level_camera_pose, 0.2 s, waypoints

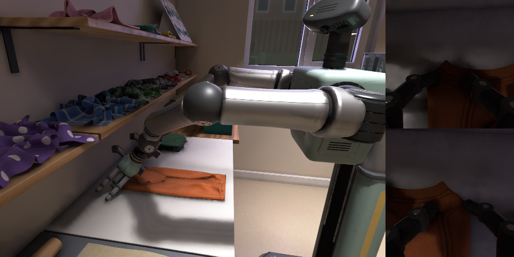R -250 489 894, -59 81 1, 2 0 100, 30, tips 0 -25 145, 23 103 129, 0 23 146, -23 102 130. L -281 491 779, -57 80 17, 30 0 95, 30, tips 0 25 145, 23 -101 131, 0 -23 146, -23 -101 131. Base. Camera 1268, 1 32 95, 100 -2 0
R437622474441581501502500600030t500500500i500500500m500500500r500500500 L430623445443580517530500595030t500500500i500500500m500500500r500500500 B500500500

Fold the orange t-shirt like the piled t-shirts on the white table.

R437623473441581501503501600028t500502500m500499500r500501500 L430624445443580517529501596028t500499500i500498498m500502501r500498499 B500499500
